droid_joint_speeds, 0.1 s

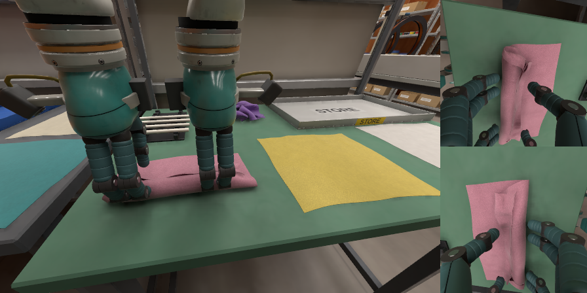R joints 99 40 -91 111 82 -72 -89, 396 -28 44, 13 1 -99, -99 -5 -13, 42, tips 0 -30 145, 12 29 147, -12 29 146. L joints 93 48 -86 117 -100 77 93, 392 80 45, 13 1 -99, 99 5 13, 42, tips 0 30 145, 12 -29 147, -12 -29 147. Torso joints 483. Base. Head -9 31. Camera 197 -13 201, 84 -13 -52, -15 -99 0

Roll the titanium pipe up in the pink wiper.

[-0.05, -0.03, -0.04, -0.03, -0.07, 0.04, 0.00, 0.66, 0.000, 0.000, 0.000, 0.000, 0.000, 0.000, 0.000, 0.000, 0.000, -0.05, -0.03, -0.03, -0.03, -0.07, -0.03, 0.00, 0.67, 0.000, 0.000, 0.000, 0.000, 0.000, 0.000, 0.000, 0.000, 0.000, 0.000, 0.000, 0.000, 0.00, 0.00, 0.00]
